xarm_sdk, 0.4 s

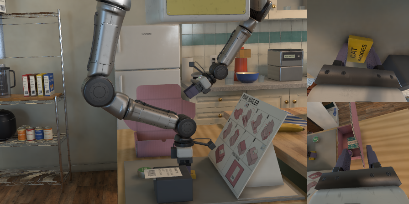R 433 -139 244, 13 81 -57, 98 -19 -4, 44. L 32 37 24, 0 0 -100, -95 31 0, 49. Base. Camera -1168 486 506, 95 -27 -17, -28 -96 -3
right.set_servo_cartesian([432.6, -139.0, 243.8, -175.7, -55.0, 75.4])
right.set_gripper_position(400)
left.set_servo_cartesian([32.2, 37.1, 24.4, 180.0, -0.1, -108.1])
left.set_gripper_position(442)
base.move(0.0, 0.0, 0.0)

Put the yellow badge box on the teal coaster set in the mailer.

left.set_servo_cartesian([32.2, 37.1, 60.5, 180.0, -0.1, -108.1])
left.set_gripper_position(400)
base.move(0.0, 0.1, 0.0)
